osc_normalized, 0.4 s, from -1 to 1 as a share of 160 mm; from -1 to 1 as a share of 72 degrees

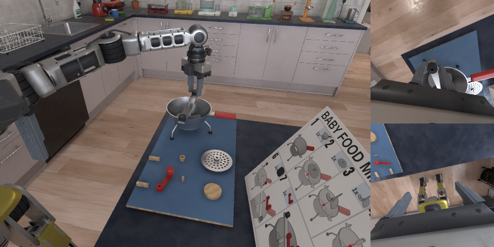R 331 -80 1222, 0 0 -100, 0 -100 0, 110. L 470 582 1041, 0 0 -100, 80 -60 0, 34. Base. Camera 574 -219 1438, -14 81 -57, 98 18 2

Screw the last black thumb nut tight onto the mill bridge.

[0.000, 0.000, 0.000, 0.000, 0.000, 0.000, -1.00, -0.001, -0.003, 0.014, 0.000, -0.001, 0.653, 0.39, 0.000, 0.000, 0.000]
